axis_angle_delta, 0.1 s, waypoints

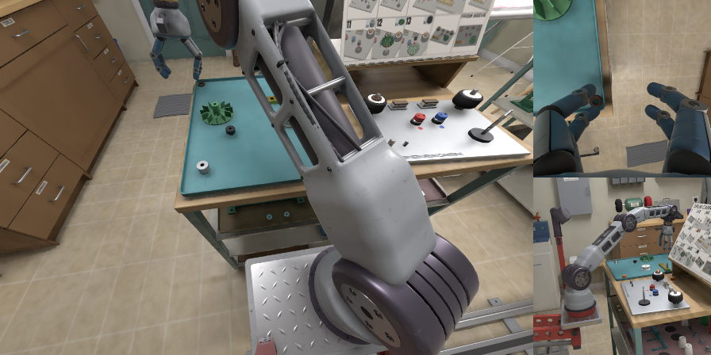R 942 350 54, -12 12 -99, 2 99 12, 70, tips 18 -43 145, 18 43 145, -18 43 145, -18 -43 145. Base. Camera 318 179 317, 57 -9 -81, -16 -99 0

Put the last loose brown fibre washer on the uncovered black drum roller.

position: 0.0 0.0 0.0; rotation: -0.54 -0.50 0.68 0.6; gripper: 7.0; thumb: 0.0 0.0 0.0; index: 0.0 0.0 0.1; middle: 0.0 0.0 0.0; ring: 0.0 -0.1 0.0
base: 0.0 0.0 0.0
